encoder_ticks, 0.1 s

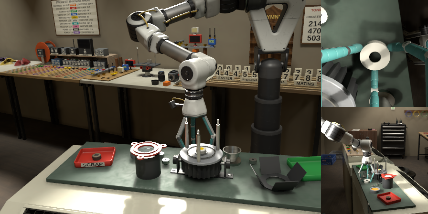R joints 56 69 -87 118 64 -71 -73, 436 -343 872, 0 0 -100, -60 80 0, 53, tips 0 -32 200, 29 17 200, -29 17 200. Torso joints 498. Base. Camera 1385 -335 1364, -94 -12 -32, -11 99 -5
2681,2831,1060,3396,2778,1239,1216,53,0,-32,200,29,17,200,-29,17,200,498,0,0,2048

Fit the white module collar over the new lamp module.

2681,2832,1061,3396,2779,1239,1215,37,0,-24,197,19,11,197,-19,11,197,498,0,0,2048
